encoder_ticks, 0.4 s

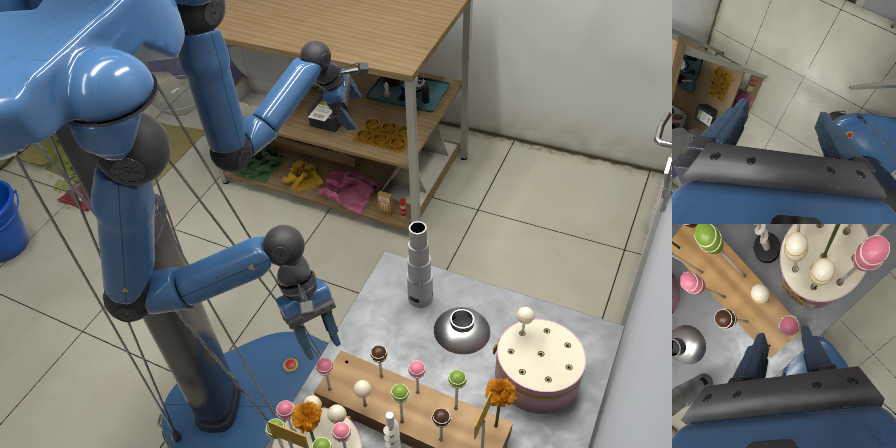R joints -10 -25 136 -22 -100 -119, 317 -259 178, 22 -34 -91, -84 -54 -1, 47. L joints 53 -8 121 6 -91 121, 322 499 163, 30 23 -93, -8 -96 -27, 94. Torso joints 803. Base. Camera 537 -994 1290, -14 68 -72, 99 9 -11
1937,1765,3596,1795,907,696,47,2651,1952,3423,2115,1014,3425,94,803,0,0,2048

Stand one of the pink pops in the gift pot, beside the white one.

1945,1748,3585,1791,928,704,47,2652,1951,3424,2116,1014,3424,94,803,0,0,2048
